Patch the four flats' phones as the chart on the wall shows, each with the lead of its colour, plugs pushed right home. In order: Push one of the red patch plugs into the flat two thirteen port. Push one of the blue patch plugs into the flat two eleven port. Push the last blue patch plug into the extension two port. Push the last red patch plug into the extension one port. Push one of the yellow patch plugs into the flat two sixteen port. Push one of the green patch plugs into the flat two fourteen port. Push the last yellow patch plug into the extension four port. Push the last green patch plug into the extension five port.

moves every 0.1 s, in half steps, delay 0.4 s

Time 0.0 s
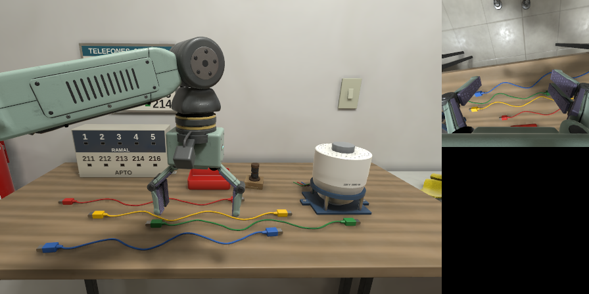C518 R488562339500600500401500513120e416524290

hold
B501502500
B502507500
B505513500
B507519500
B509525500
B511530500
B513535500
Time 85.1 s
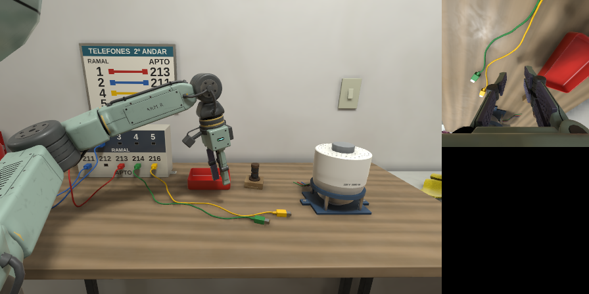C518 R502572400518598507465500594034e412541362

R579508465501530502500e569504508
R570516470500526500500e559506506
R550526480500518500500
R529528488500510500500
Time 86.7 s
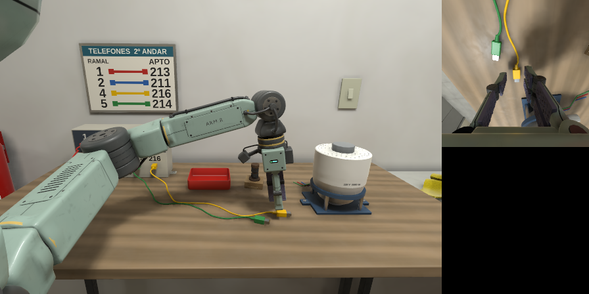C518 R536583386517598498513499599032e440545368

hold
hold
R498502501498500501472
hold
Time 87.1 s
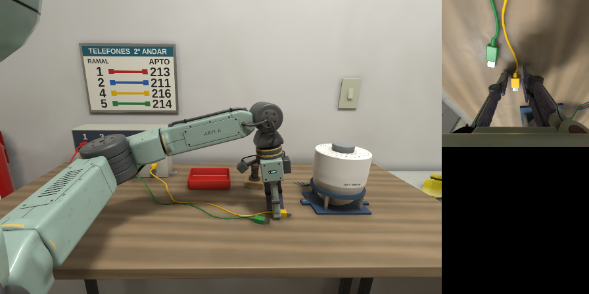C518 R535589386517598499511499599028e438549368

hold
hold
hold
hold
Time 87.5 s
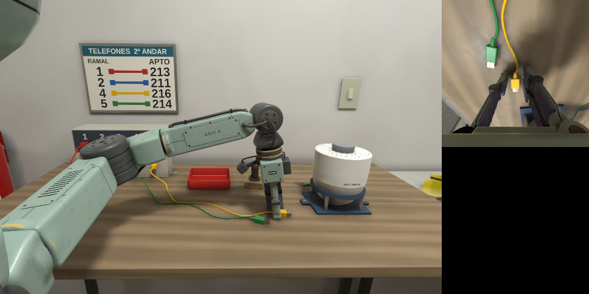C518 R535589386517599498511500599027e439549368

hold
hold
hold
hold
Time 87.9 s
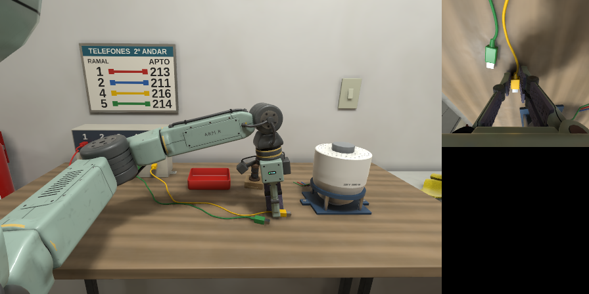C518 R535589386517599498511500599016e439549368

R500472500500498500500e500478497
R497440500500492500500e501460494
R487414502500482500500e497452492
R473410508500474500500e484450489
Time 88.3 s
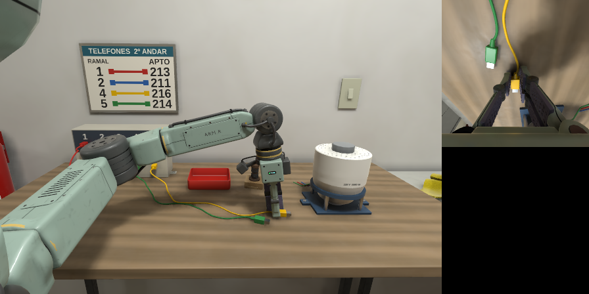C518 R535589386517599498511500599016e439549368

R446424518500468500500
R424446525500464500500
R412464529500462500500
R410476527498464501500e428488484
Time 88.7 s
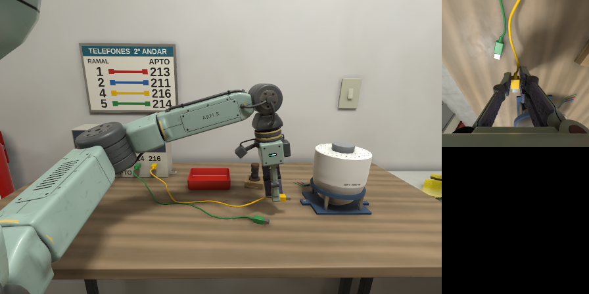C518 R533575387517599500501500600016e438542367

R415480527498464501500e433484480
R418480527500464500500e440484480
R419480526500462500500e444486479
R422482523498464501500e449488478
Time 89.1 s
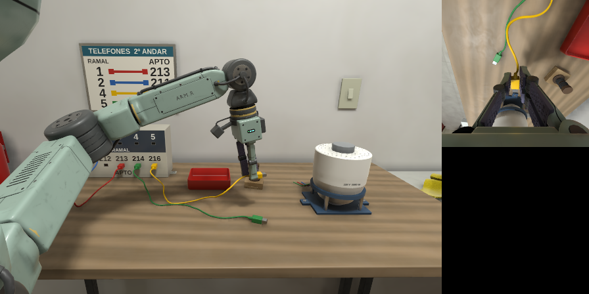C518 R516564392517598505474500597016e427536365

R421484525500464503500e453488478
R422484526501464502500e454488475
R424486525500464500500e456490475
R424488525500462500500e456492475
